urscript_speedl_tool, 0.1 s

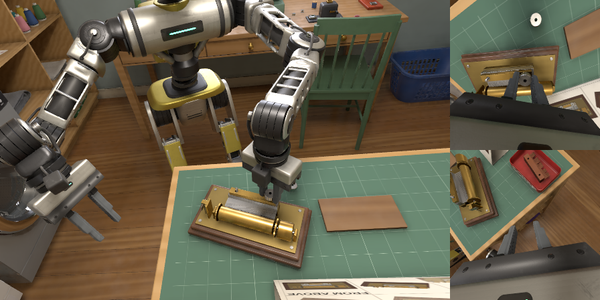R -274 452 280, 44 87 -24, -48 0 -88, 35. L 51 513 376, 0 100 0, 77 0 -64, 24. Base. Camera 1413, -7 70 71, 100 10 0

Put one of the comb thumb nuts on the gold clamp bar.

speedl(in_tool([0.000, 0.000, 0.000, 0.00, 0.00, 0.00]), a=5) # right
rq_move(175) # right
speedl(in_tool([0.000, 0.000, 0.013, 0.00, 0.00, 0.00]), a=5) # left
rq_move(225) # left
set_base([0.000, 0.000, 0.00])
